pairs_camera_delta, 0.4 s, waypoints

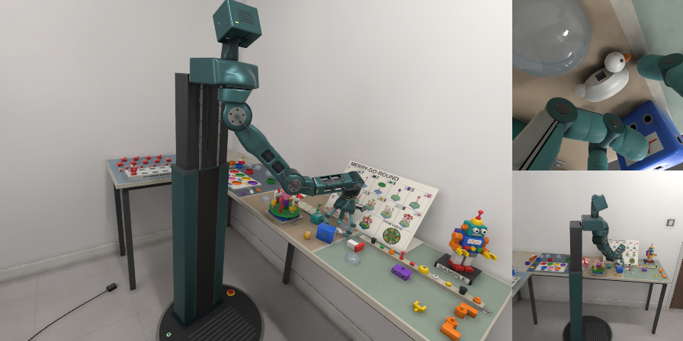R 364 264 1131, -28 95 10, -36 -1 -93, 62, tips 0 30 106, 40 23 153, -37 21 153. Base. Camera 1391, 9 -94 -32

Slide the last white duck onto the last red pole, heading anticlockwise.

position x=+10 y=-12 z=+2 rotation rx=-1.0 ry=+1.5 rz=-0.3 grip=+3 thumb thumb_x=+0 thumb_y=+0 thumb_z=+1 index index_x=+0 index_y=+0 index_z=+0 middle middle_x=-4 middle_y=+2 middle_z=+0 | base forward=+0 left=+0 turn_left=+0.0
